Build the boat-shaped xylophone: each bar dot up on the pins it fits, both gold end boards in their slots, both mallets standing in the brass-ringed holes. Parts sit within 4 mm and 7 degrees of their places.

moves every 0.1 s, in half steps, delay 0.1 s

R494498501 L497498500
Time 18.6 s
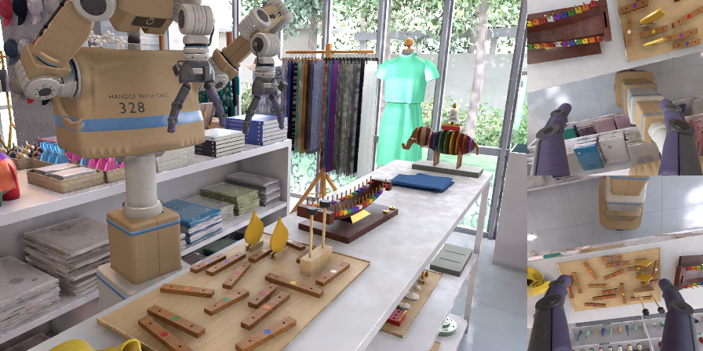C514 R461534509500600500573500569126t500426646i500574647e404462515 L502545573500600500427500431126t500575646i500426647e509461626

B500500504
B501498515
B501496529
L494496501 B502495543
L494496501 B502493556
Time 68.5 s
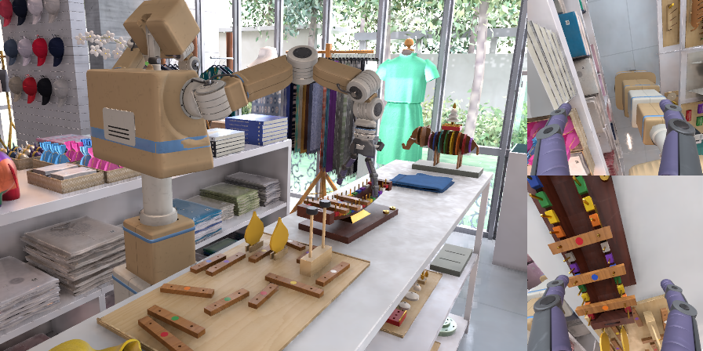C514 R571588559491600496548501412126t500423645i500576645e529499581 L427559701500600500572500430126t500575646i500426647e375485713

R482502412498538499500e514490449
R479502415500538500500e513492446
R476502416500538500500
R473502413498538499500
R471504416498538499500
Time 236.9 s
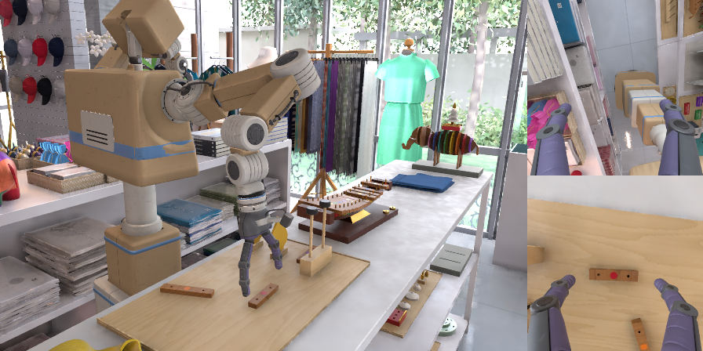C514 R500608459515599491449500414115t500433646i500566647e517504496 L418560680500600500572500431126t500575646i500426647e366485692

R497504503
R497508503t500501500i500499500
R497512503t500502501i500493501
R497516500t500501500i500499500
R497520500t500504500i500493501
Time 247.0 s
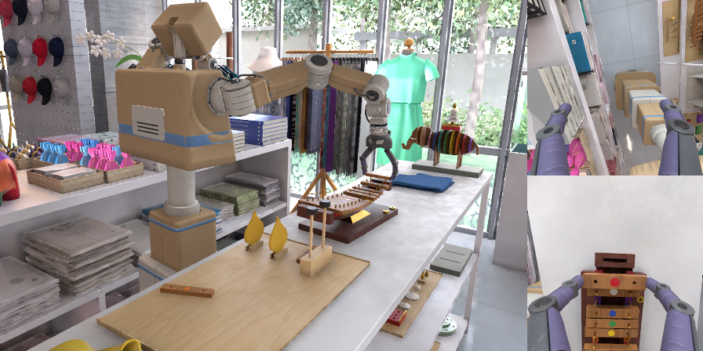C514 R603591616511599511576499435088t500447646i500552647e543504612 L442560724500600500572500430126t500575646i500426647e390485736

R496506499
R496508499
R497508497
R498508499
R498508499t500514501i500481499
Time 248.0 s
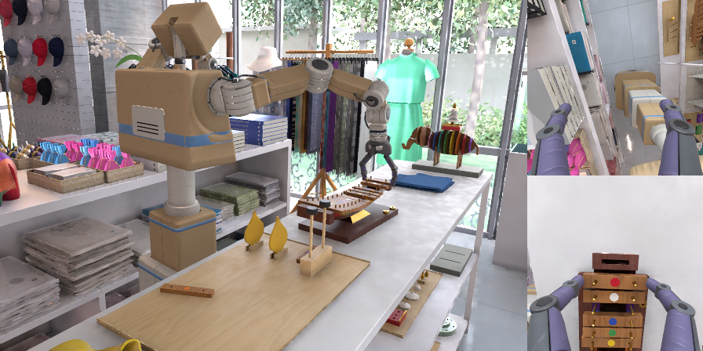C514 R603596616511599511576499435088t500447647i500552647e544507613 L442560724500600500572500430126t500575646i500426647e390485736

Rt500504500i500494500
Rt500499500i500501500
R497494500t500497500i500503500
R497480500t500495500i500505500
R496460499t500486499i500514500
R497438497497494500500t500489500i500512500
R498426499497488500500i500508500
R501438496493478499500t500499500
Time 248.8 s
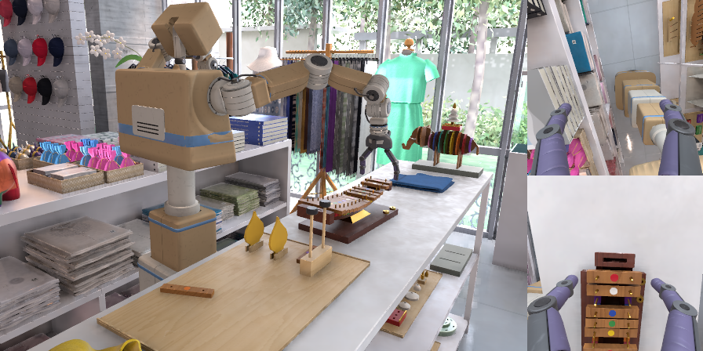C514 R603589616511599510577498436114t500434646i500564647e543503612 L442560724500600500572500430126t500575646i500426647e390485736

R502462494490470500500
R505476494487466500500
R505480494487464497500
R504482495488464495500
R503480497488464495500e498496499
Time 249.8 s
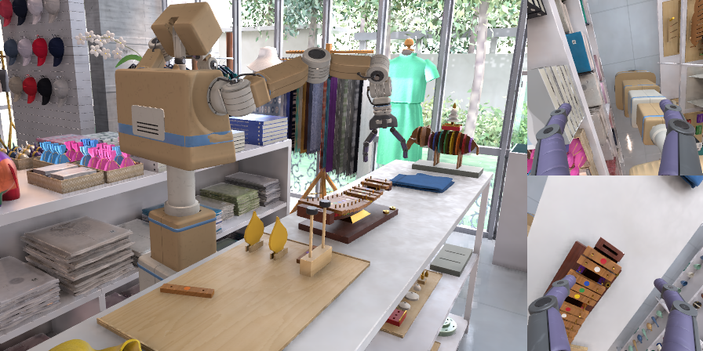C514 R607575614514599497598486490117t500433646i500567647e542499611 L442560724500600500572500430126t500575646i500426647e390485736

R502484494492472494500
R498488496494478495500
R498490496495484496500
hold
hold
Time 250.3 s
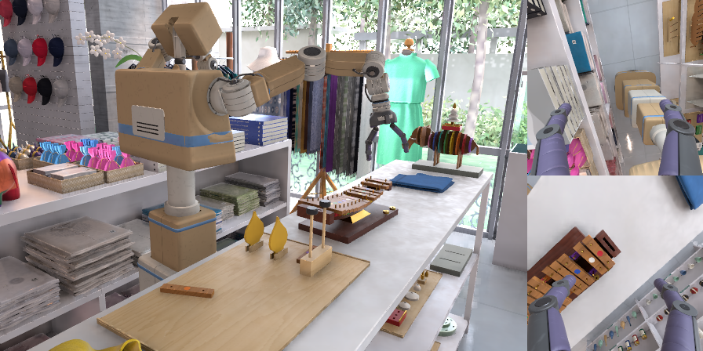C514 R608572613520598495597481513117t500433646i500567647e539498615 L442560724500600500572500430126t500575646i500426647e390485736

hold
hold
hold
R494498498
hold
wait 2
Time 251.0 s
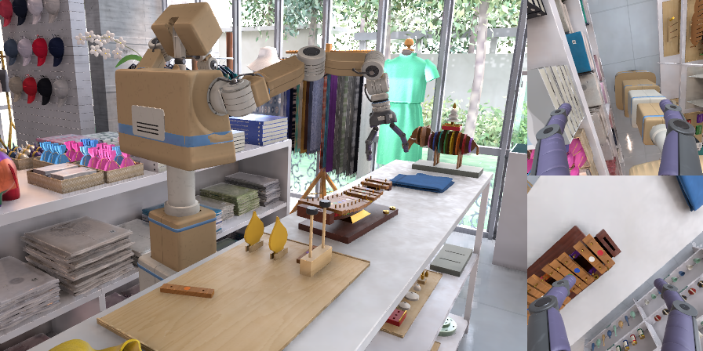C514 R608572612520598495597481515117t500433646i500567647e539498615 L442560724500600500572500430126t500575646i500426647e390485736

B498500500
B493499500
B485498500
B476498500
B468497500
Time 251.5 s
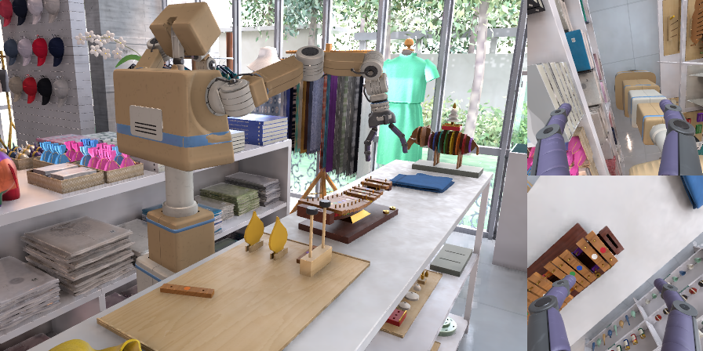C514 R606572609520598495597481515117t500433646i500567647e537498613 L440560721500600500572500430126t500575646i500426647e388485734

B460496500
B454496500
B447495500
B441494500
B436494500
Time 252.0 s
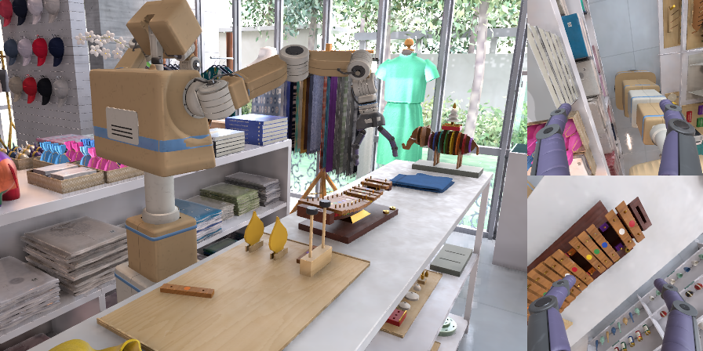C514 R591572591520598495597481515117t500433646i500567647e523498596 L425560702500600500572500430126t500575646i500426647e375485717

B432494500
B430493500
B427493500
B428493500
B427493500
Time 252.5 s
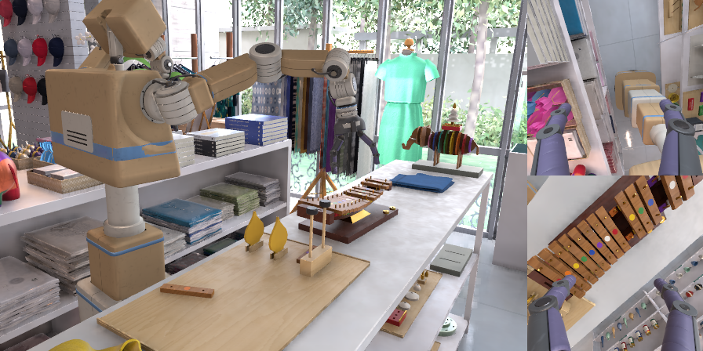C514 R570571565520598495597481515117t500433646i500567647e501498568 L404560676500600500572500430126t500575646i500426647e352485689

B428493500
B431493500
B434494500
B437494500
B442494500
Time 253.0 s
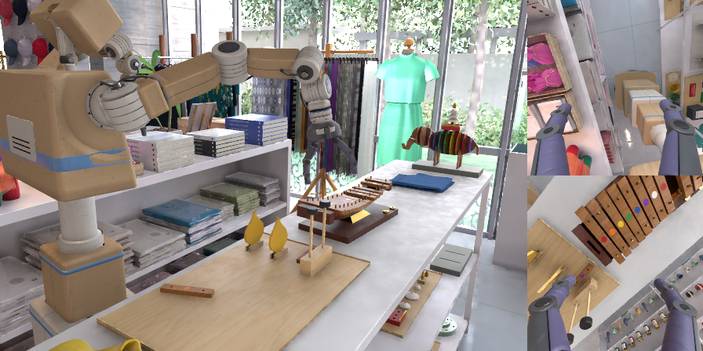C514 R545572533520598495597481515117t500433646i500567647e478498539 L379560645500600500572500430126t500575646i500426647e330485660

B447495500
B454496500
B460496500
B469497500
B478498500
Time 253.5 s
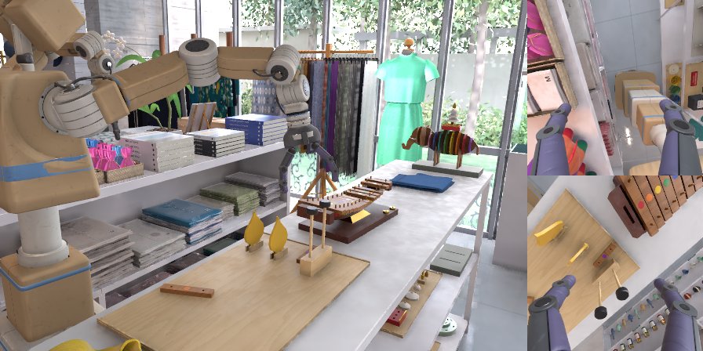C514 R529572513520598495597480515117t500433646i500567647e461498518 L363560625500600500572500430126t500575646i500426647e313485639

B486499500
B493499500
hold
hold
hold
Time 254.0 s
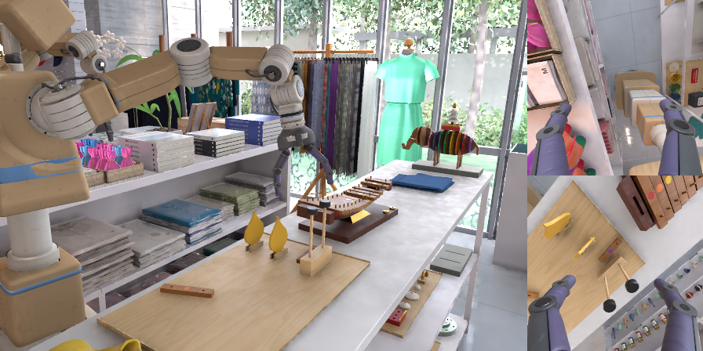C514 R526572510520598495597481515117t500433646i500567647e457498512 L361560621500600500572500430126t500575646i500426647e309485633

hold
R497498497499494502500
R498502499496486502500
R500510500493478502500
R502516501490472502500
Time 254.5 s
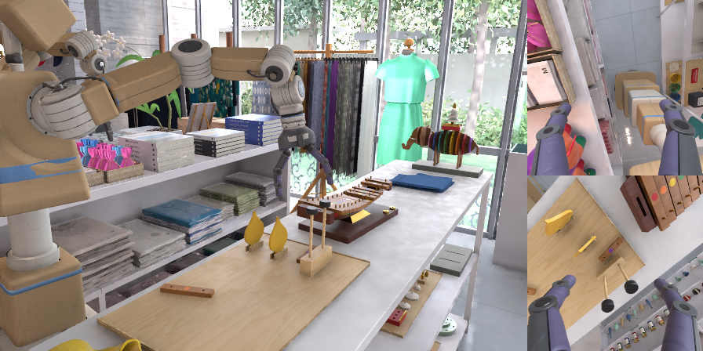C514 R526572510520598495596482519117t500433646i500567647e458499512 L360560621500600500572500430126t500575646i500426647e308485633

R502524501489466504500e512518492
R502530501488464505500
R502536501487464503500
R502546501486464501500
R500554503487464500500
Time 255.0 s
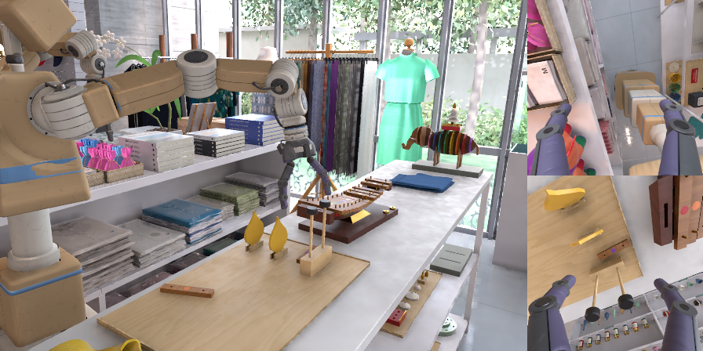C514 R528581510519598490585489552117t500433646i500567647e460504511 L360560621500600500572500430126t500575646i500426647e308485633

R500558503487462500500
R502558501487462500500
R502560501487464500500
R500562500488468498500
R500562500490472497500
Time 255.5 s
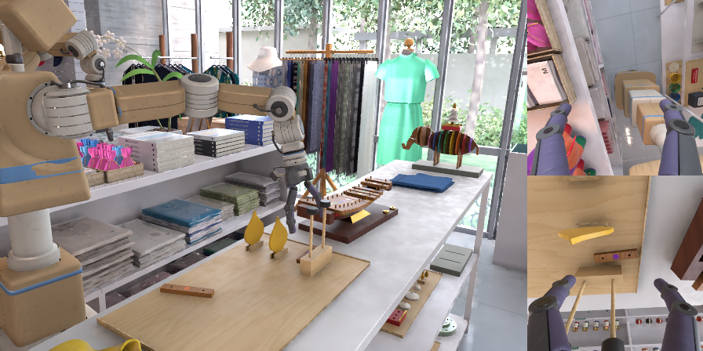C514 R529597511522596485563498578117t500433646i500567647e460517515 L360560621500600500572500430126t500575646i500426647e308485633

R498554499493480496500
R497542500497488497500
R496520499
hold
hold
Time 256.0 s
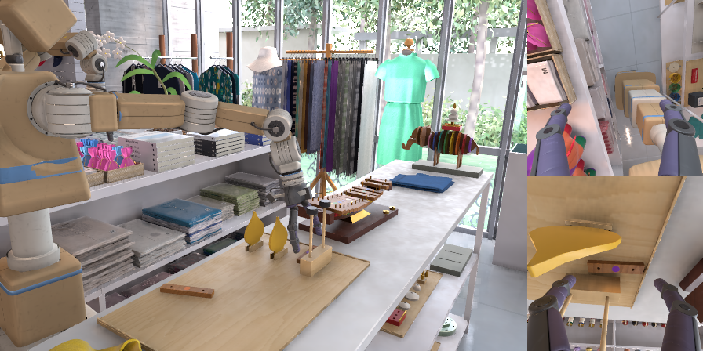C514 R530609511526595484553500585117t500433646i500567647e459527518 L360560621500600500572500430126t500575646i500426647e308485633

hold
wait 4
R498504496
R501514496
R500524497
R498524499
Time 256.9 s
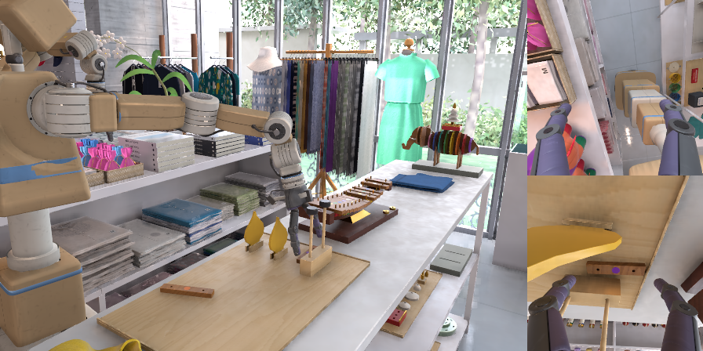C514 R530611511526595484553500585117t500433646i500567647e460528517 L360560621500600500572500430126t500575646i500426647e308485633

R496522499
R494514498
R494506498
R494500495
R487498484
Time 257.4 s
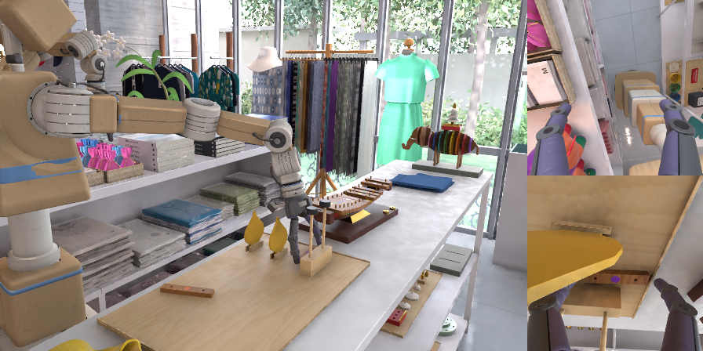C514 R530616511526595484553500585117t500433646i500567647e460532515 L360560621500600500572500430126t500575646i500426647e308485633

R480496473
R477496468
R477496468
R484496476i500499500
R492496491
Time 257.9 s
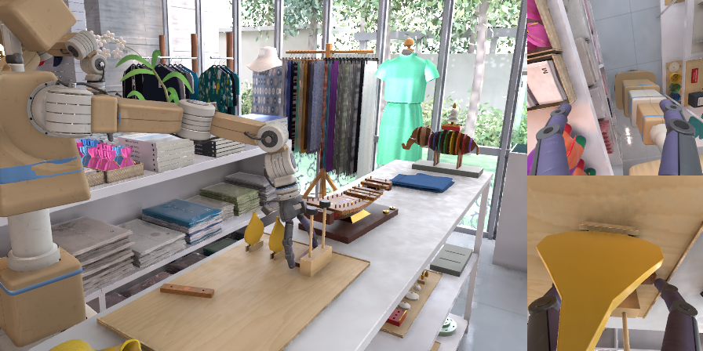C514 R526616504526595484553500585117t500433646i500567647e456533520 L360560621500600500572500430126t500575646i500426647e308485633

hold
hold
hold
R497480500
R499464502
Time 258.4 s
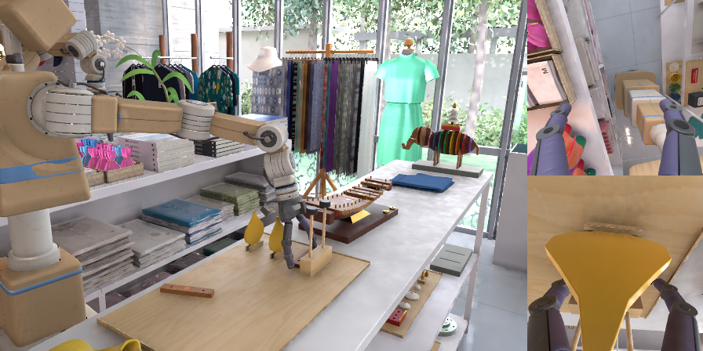C514 R526615504526595484553500585116t500433646i500566647e456533521 L360560621500600500572500430126t500575646i500426647e308485633

R502470507
R504486511
R502494507
hold
hold
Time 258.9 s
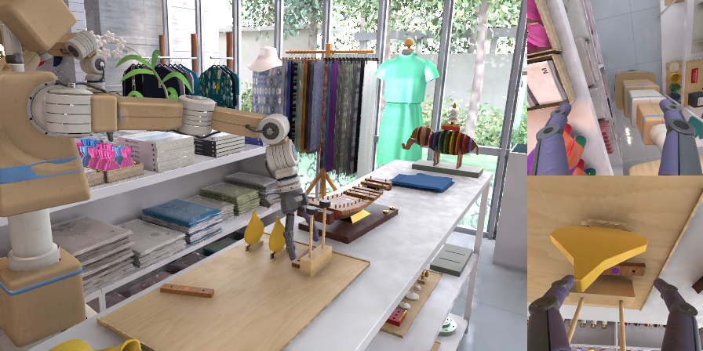C514 R527611506526595484553500585116t500433646i500566647e457530521 L360560621500600500572500430126t500575646i500426647e308485633

hold
R496506499
R496516499
R496524499
R497524500
R498520499
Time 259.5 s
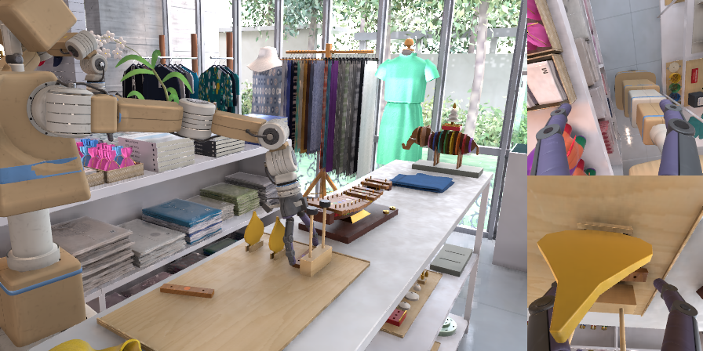C514 R527615506526595484553500585116t500433646i500566647e457532520 L360560621500600500572500430126t500575646i500426647e308485633

R497514497
hold
R496500499
hold
hold
R496472499
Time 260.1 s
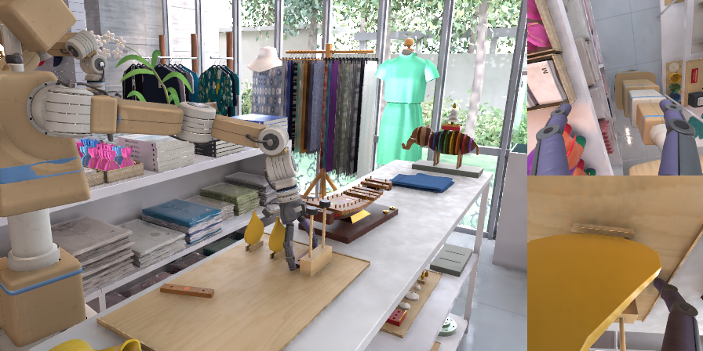C514 R527618506526595484553500585116t500433646i500566647e457534519 L360560621500600500572500430126t500575646i500426647e308485633

R496448499t500501500
R497456497
R497480497
R497494497
hold
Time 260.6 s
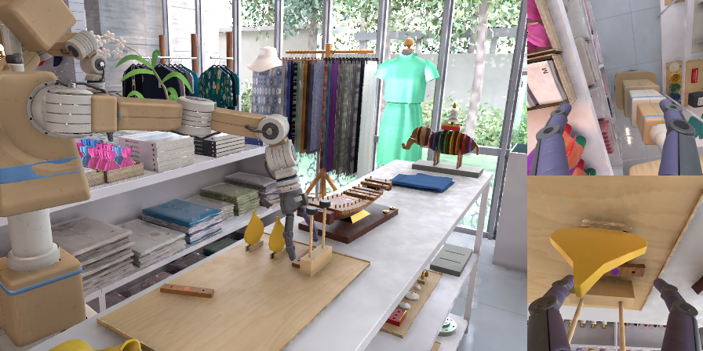C514 R527611506526595484553500585115t500434646i500566647e457530521 L360560621500600500572500430126t500575646i500426647e308485633

R496496499
R497486497
R497476497
R497480497
hold
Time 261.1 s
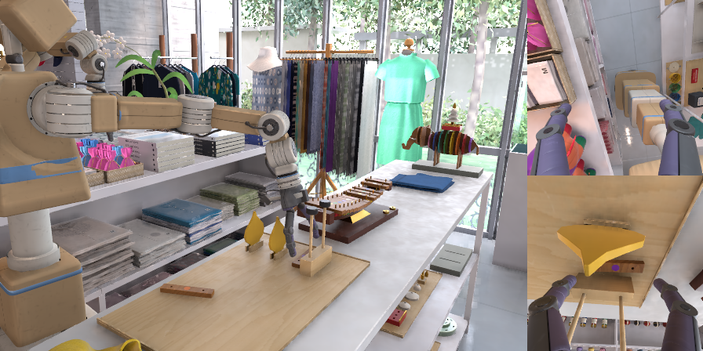C514 R527608506526595484553500585115t500434646i500566647e456529521 L360560621500600500572500430126t500575646i500426647e308485633

hold
hold
hold
R497510500500498500500
R497524500
R497534497
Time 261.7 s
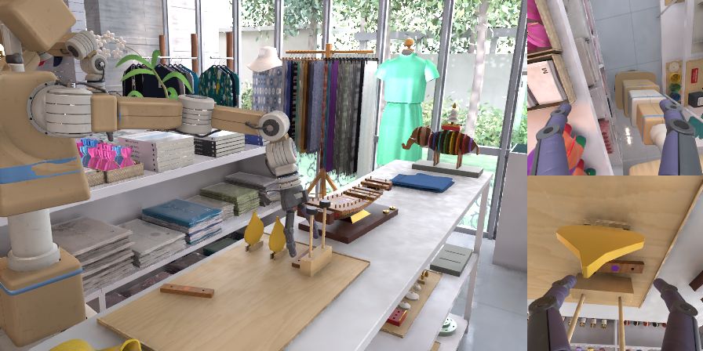C514 R527609506526595484552500585115t500434646i500566647e457529521 L360560621500600500572500430126t500575646i500426647e308485633

R497536497
R497528497
R497520497
R496510499
hold
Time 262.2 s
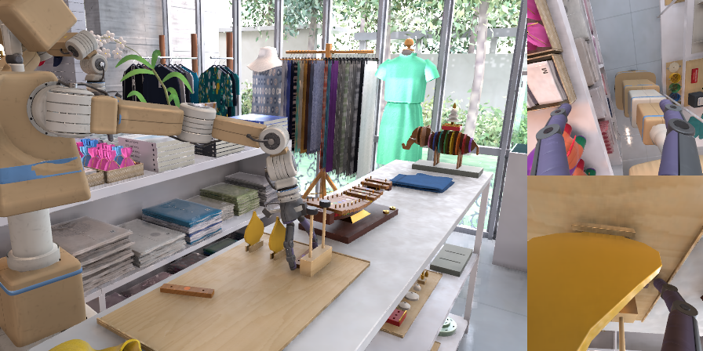C514 R527617506526595484552500585115t500434646i500566647e457535519 L360560621500600500572500430126t500575646i500426647e308485633

hold
hold
R496462499e502474504
R496430499t500499500e498456509
R496440499e501464506
R496474499
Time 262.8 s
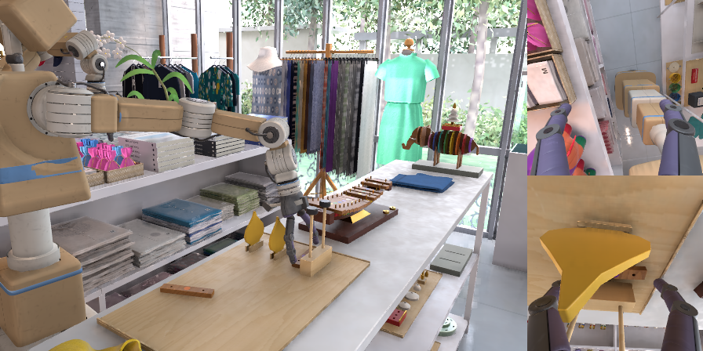C514 R527613506526595484552500585115t500434646i500566647e456530521 L361560621500600500572500430126t500575646i500426647e309485633

R497494497
Rt500501500
hold
hold
R497510497
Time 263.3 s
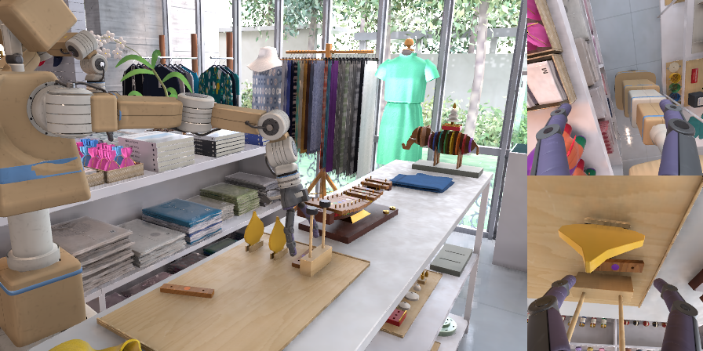C514 R527608506526595484552500585116t500433646i500566647e457528521 L360560621500600500572500430126t500575646i500426647e308485633

R497524497
R497532497
R496534499
R497530500
R496522499
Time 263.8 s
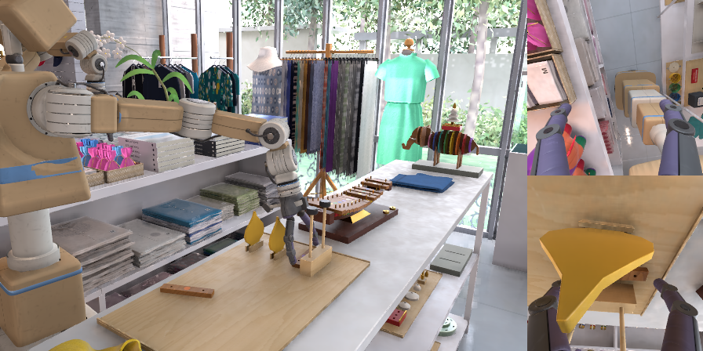C514 R527614506526595484552500585115t500434646i500566647e457532520 L360560621500600500572500430126t500575646i500426647e308485633

R497510497
hold
hold
hold
R497462497
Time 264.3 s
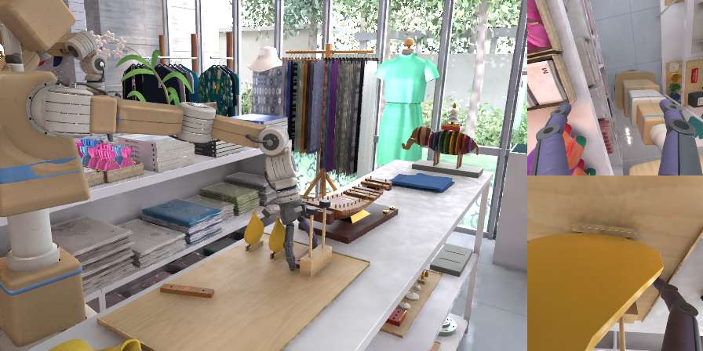C514 R527618506526595484552500585115t500434646i500566647e457534519 L360560621500600500572500430126t500575646i500426647e308485633

R497430497
R498440499
R496474499
hold
hold
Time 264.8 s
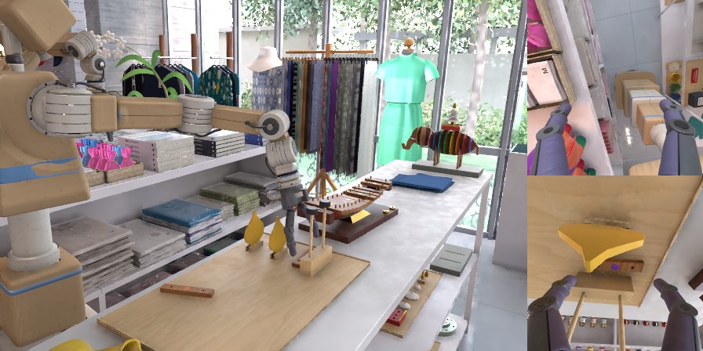C514 R527608506526595484552500585115t500434646i500566647e457529521 L360560621500600500572500430126t500575646i500426647e308485633

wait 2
R496508499
R496522499
R497532497
R497534497
R496530499
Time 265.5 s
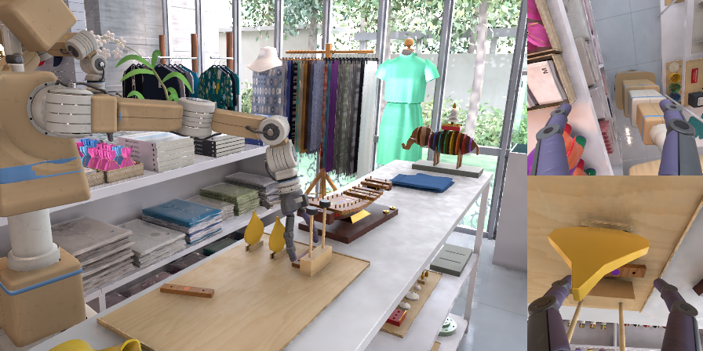C514 R527613506526595484552500585115t500434646i500566647e457532520 L360560621500600500572500430126t500575646i500426647e308485633

R497522500
R497512500
hold
hold
hold
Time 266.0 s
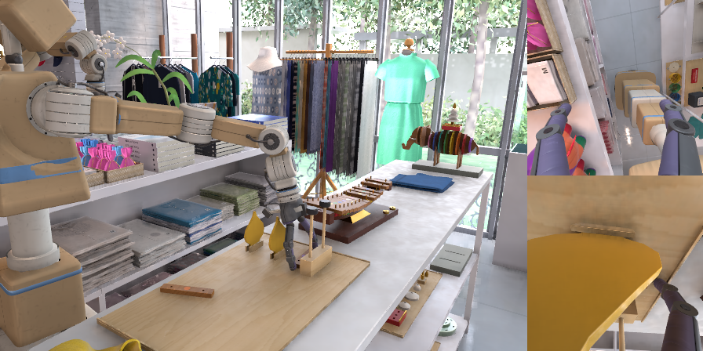C514 R527618506527595484552500585116t500434646i500566647e457535519 L360560621500600500572500430126t500575646i500426647e308485633

R497462497e500472503
R497430497
R496438499
hold
hold
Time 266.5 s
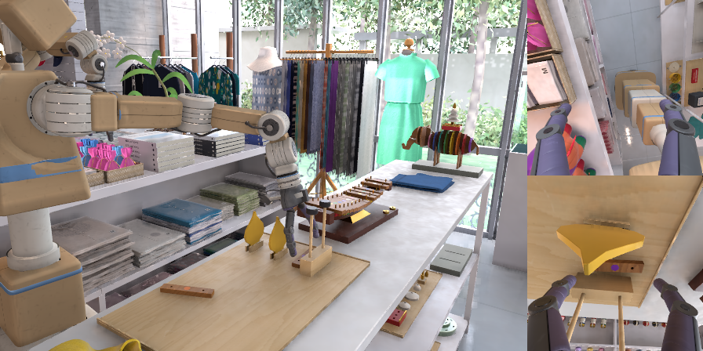C514 R527608506526595484552500585115t500434646i500566647e456529521 L360560621500600500572500430126t500575646i500426647e309485633

hold
hold
R497496497
R497502497
R498516499
R498528499500498500500
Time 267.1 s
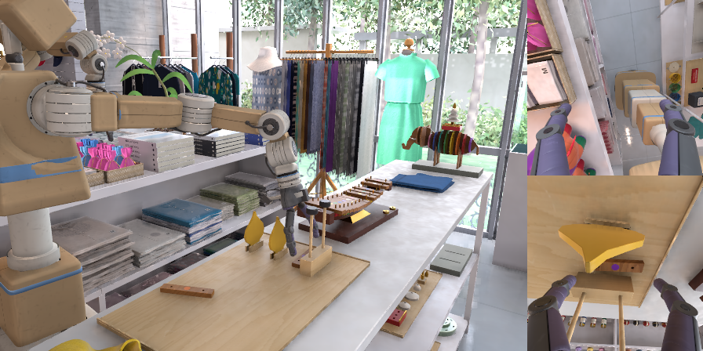C514 R527608506526595484552500585115t500434646i500566647e457529521 L360560621500600500572500430126t500575646i500426647e308485633

R497534497
R497532497
R497526497
R496516499
hold
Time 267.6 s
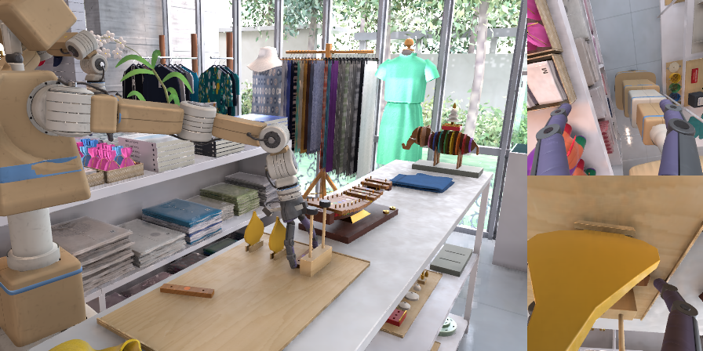C514 R528617506526595484551500586115t500434646i500566647e457534519 L360560621500600500572500430126t500575646i500426647e308485633

hold
hold
R496462499
R496430499
R496440499
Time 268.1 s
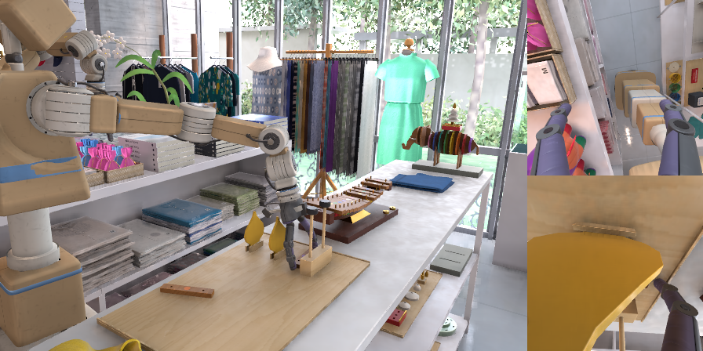C514 R527617506526595484551500586116t500434646i500566647e457533520 L360560621500600500572500430126t500575646i500426647e309485633

hold
R497494497
hold
R497498497
R497510497
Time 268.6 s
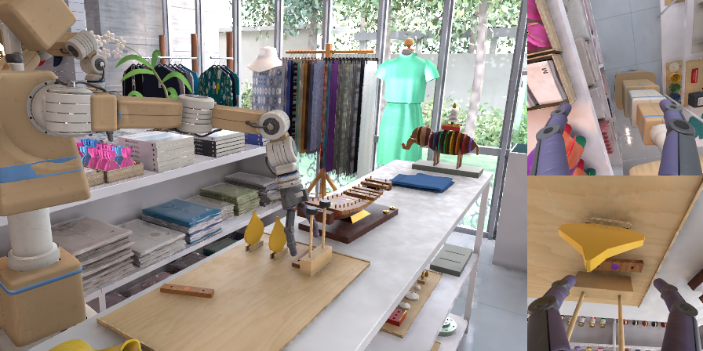C514 R528608506526595484551500586115t500434646i500566647e457529521 L360560621500600500572500430126t500575646i500426647e309485633

R497522497
R497532497
R496534499
R496530499
R497520500
